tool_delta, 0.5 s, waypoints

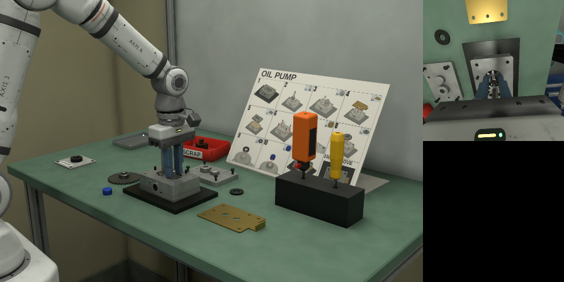R -100 421 1164, 0 100 0, -69 0 -72, 20. Camera 491, -1 29 96, 100 2 0

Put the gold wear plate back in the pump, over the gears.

R504500424500500500503
